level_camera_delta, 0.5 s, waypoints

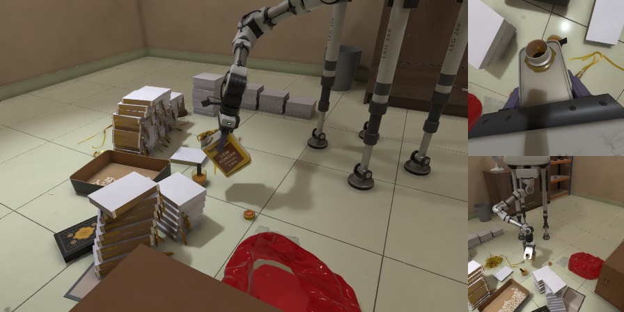R -64 523 969, -29 96 -3, -10 0 100, 71. Camera 720, -1 51 86, 100 2 0

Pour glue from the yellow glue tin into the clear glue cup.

R562497401498500518490
